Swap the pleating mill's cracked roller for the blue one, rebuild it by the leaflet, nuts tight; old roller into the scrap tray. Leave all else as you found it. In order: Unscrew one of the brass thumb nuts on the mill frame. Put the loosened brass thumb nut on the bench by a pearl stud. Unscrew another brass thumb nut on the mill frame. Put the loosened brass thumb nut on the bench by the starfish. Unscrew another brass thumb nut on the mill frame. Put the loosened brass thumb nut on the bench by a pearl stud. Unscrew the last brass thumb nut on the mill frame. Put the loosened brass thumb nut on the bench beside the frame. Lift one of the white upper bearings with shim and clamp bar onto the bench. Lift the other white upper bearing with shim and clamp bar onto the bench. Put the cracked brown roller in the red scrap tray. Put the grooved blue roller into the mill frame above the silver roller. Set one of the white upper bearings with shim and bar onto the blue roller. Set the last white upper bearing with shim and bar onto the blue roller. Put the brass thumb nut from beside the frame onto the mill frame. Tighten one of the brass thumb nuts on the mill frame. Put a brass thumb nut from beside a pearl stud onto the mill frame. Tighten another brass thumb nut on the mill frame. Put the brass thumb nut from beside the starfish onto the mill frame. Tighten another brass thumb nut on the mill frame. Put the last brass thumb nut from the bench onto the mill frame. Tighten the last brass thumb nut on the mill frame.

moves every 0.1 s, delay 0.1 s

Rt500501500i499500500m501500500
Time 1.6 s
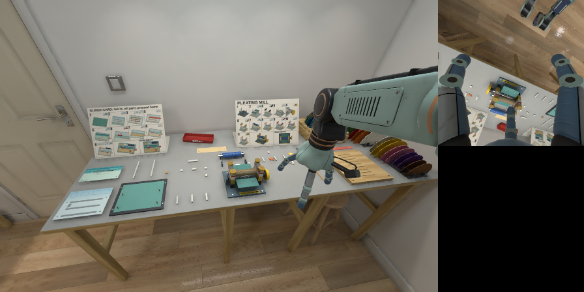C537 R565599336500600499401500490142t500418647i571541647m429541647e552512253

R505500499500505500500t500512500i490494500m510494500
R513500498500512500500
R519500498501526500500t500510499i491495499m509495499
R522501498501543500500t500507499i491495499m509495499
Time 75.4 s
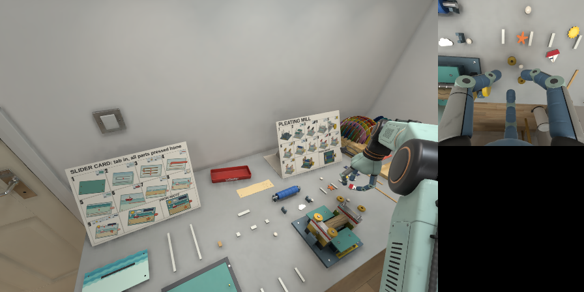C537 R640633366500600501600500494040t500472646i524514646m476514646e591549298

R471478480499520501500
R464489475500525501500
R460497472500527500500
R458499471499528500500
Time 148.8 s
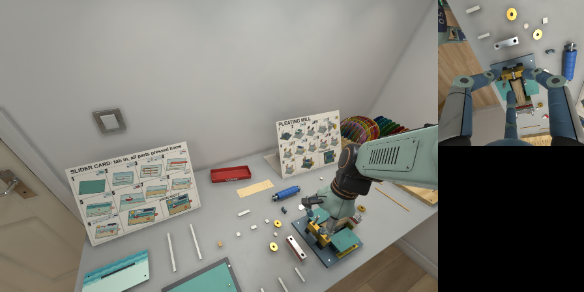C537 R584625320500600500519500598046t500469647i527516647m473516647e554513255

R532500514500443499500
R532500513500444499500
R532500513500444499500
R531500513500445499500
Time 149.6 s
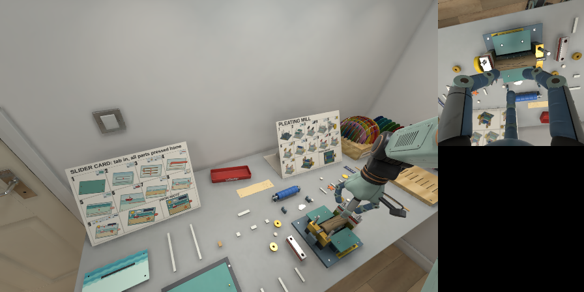C537 R611625332499600500400499508046t500469647i527516647m473516647e567519271

R527514511500452499500
R518520508500469499500
R508524504501487499500
R503524501501496499500
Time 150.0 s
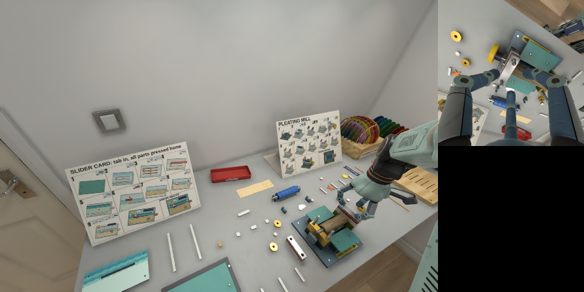C537 R619633335500600499408499461046t500469647i527515647m473516647e574524277

R502522500
R502521501
R502518501
R501510500
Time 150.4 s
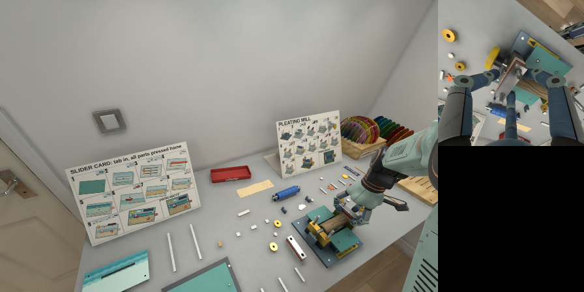C537 R620641335500600500408500460046t500469647i527515647m473516647e576527280

hold
hold
Rt500504501i497498500m503498500
Rt500503501
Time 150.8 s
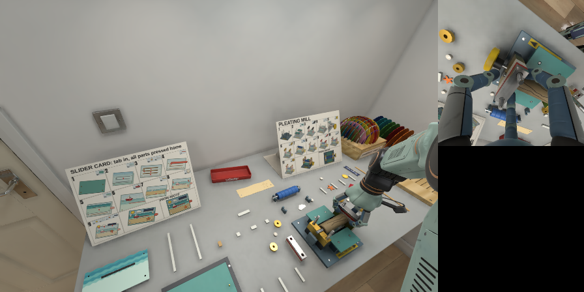C537 R620643335500600500408500460045t500470647i527515647m474515647e577528281

Rt500503501i497498500m503498500
Rt500504501i497498500m503498500
Ri497498501m503498501
Rt500504501
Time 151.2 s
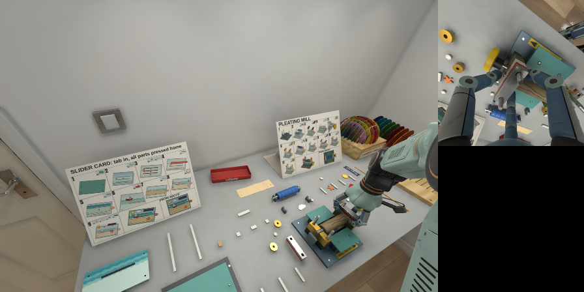C537 R620643335500600500408500460039t500474648i525514647m476514647e577528281

Rt500504501i496498500m503497500
Rt500504501i495496499m505495499
Rt500506500i494495498m505494498
Rt500507499m505494498
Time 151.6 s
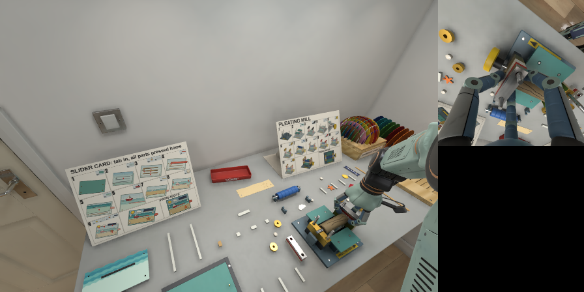C537 R620643335500600500408500460032t500479650i522513648m478513648e577528281

hold
Rt500509497i499498499m502499499
R501499501t500511496i500498499m501498499
R501494501t500512495i500497499
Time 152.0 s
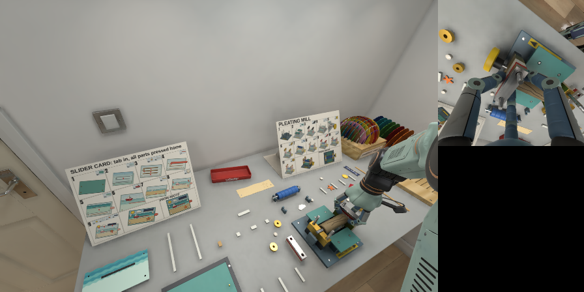C537 R621643335500600500408500460030t500482649i521514648m479514648e577528281

R500488500t500512495i500494499m501495499
R500483499t500512495i499493498m502493498
R500480499t500512495i497492498m503492498
R500479500
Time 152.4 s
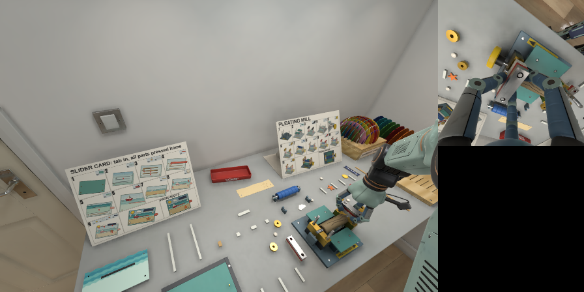C537 R621637335500600500408500460030t500484649i521515648m479515648e576526280

R500480500
R500482500
R500485500
R500491500
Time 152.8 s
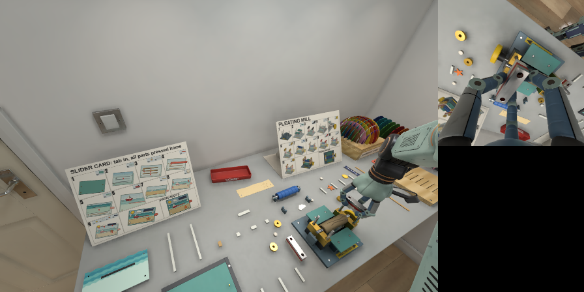C537 R621629335500600500408500460029t500484649i521514648m479515648e573524276

hold
hold
R505494500500502500500
R512489501500505500500
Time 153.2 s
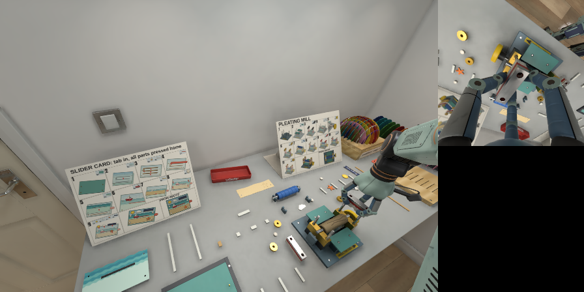C537 R621628335500600500408500461029t500484649i521514648m479515648e573523276

R524489502500511500500
R536493502500518500500
R542497503500521500500
R543502503500521500500
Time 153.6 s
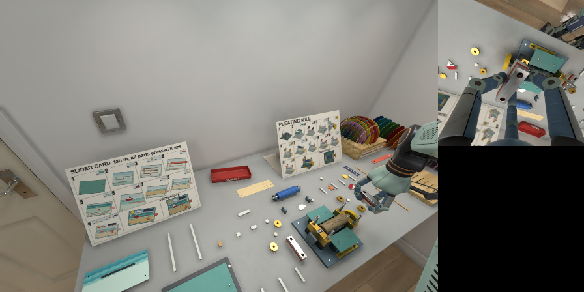C537 R633624336500600500402500480029t500484649i521514648m479515648e578525277

R539511502500521500500
R534521502500520500500
R523531502500514500500
R512539501500507499500
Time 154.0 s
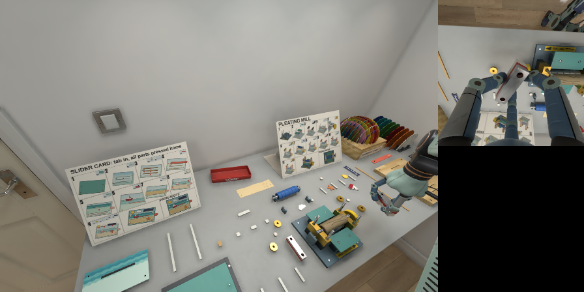C537 R649632337499600499401499511029t500484649i521514648m479515648e591535284

R504543500
R500542500
R499538500
R500531500
